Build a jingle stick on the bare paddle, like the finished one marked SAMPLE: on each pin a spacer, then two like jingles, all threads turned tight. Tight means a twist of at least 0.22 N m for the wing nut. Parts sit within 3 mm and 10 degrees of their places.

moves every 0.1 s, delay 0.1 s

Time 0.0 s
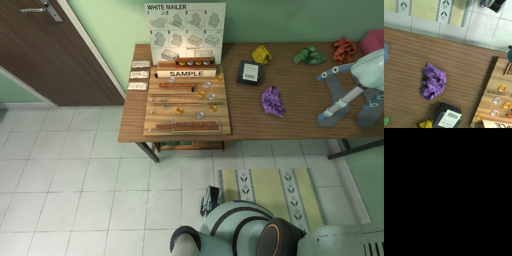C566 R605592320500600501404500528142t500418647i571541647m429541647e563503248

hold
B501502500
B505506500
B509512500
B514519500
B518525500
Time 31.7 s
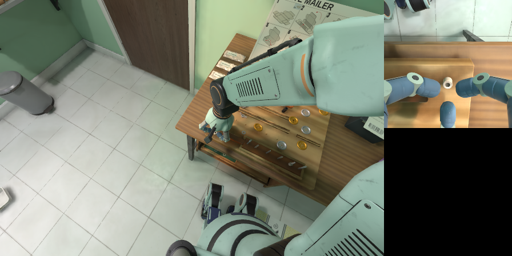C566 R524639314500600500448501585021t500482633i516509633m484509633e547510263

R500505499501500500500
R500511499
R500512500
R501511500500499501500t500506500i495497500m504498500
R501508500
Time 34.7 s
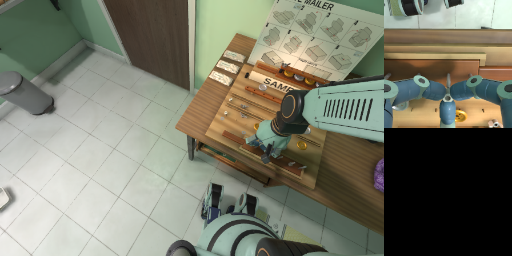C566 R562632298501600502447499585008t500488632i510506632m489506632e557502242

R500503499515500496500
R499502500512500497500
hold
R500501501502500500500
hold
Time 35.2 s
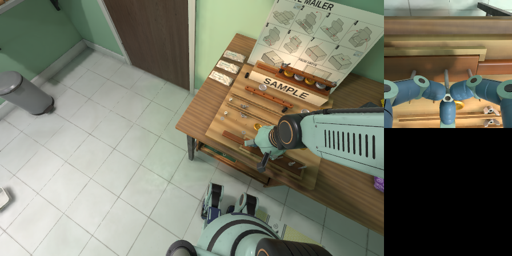C566 R562633299505598521447485583008t500488632i510505632m489506632e556501236

hold
hold
R500499500494500501500
R500498500488500503500
R500497500485500503500
R500497500486500503500
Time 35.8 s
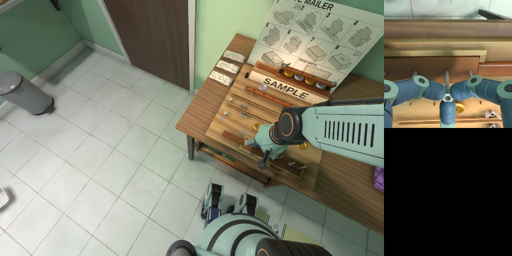C566 R562633299502599511447492585008t500488632i510505632m489506632e556502240

R499498500492500502500
R500500500497500501500m504499497
hold
hold
Rm503498498
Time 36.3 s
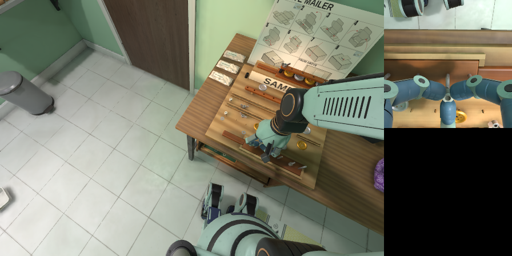C566 R561632299500600500447500585008t500488632i510505632m489507632e557503243

R500502499
R500505499
R500506500
R500506500
R500505500
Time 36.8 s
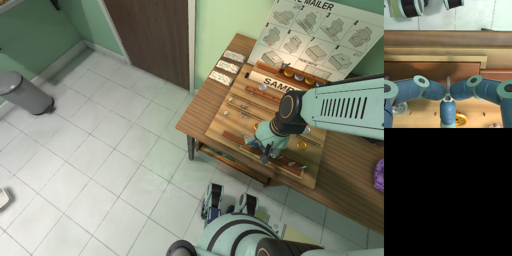C566 R561634298500600500447500585008t500488632i510505632m489506632e557503245

R500505500
R500505500
R500506500
R500506500
R500506500
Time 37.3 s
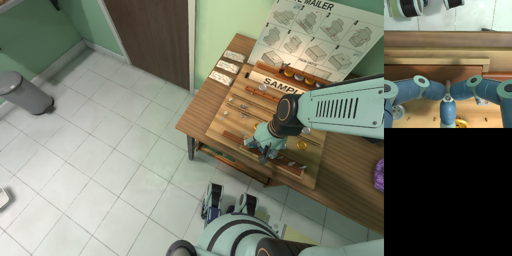C566 R561637298500600500447500585008t500488632i510505632m489506632e557504248

R500505500
R500505500
R500505500
R500506500
R500506500
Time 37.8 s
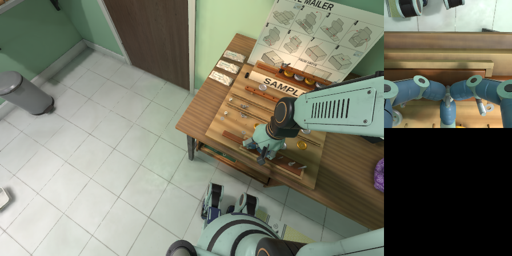C566 R561640299500600500447500585008t500488632i510505632m489506632e558505250

R500505500i498499499m502499499
R500503500t500501500i499500500m501500500
R500502500t500499500i501501500m499501500
Rt500496500i503502500m497502500
hold
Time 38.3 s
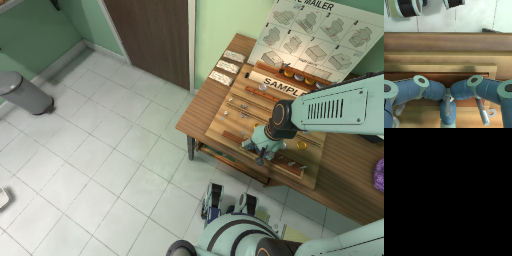C566 R561642299500600500447500585009t500488633i511506633m488507632e558506253

Rt500497500
Rt500498500i502501500
R500498500
R500490500i501501500
R500481500t500498500i502501500m498501500
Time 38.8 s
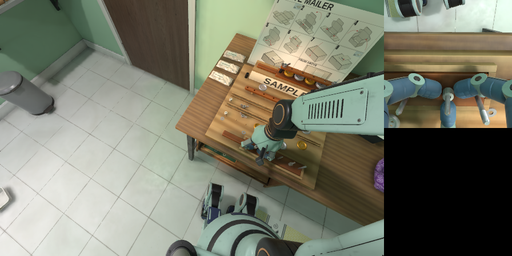C566 R561640298500600500447500585017t500483632i514508633m486509632e558505251

R499471502500499500500i502501500
R495467508500497500500
R487477522500492500500
R479493535500487500500
R476505541500485500500
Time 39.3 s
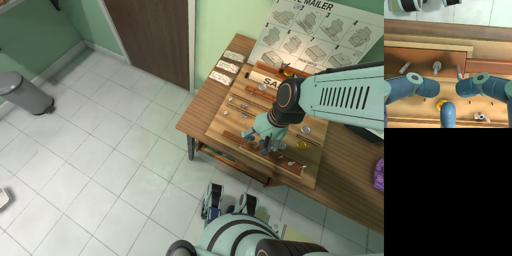C565 R557628305500600500440500580021t500481633i516509633m484509632e556503244

R475510540500485500500
R476512538500485501500
R476513538501485501500
R477514539501486501500
R479512535501487500500
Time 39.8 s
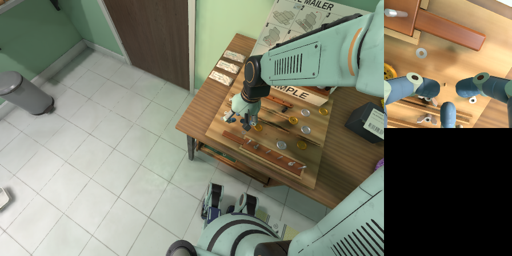C566 R542635329500600499418501558021t500481633i516509633m484510632e552512267

R483509527501489500500
R488507519501493501500
R494504510501497501500
hold
hold
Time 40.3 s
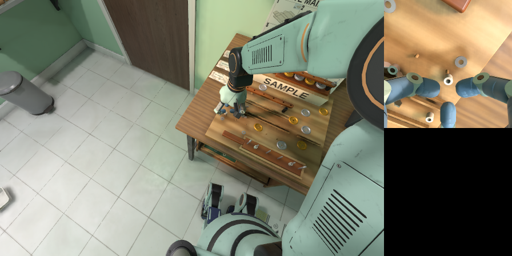C566 R537638338500600500412500548021t500481633i516509633m484510632e550517274

R501501499500499500500
R500508500500495500500
R500515501500492500500
R500516501500494500500
R500513500t500505500i495498500m504498500
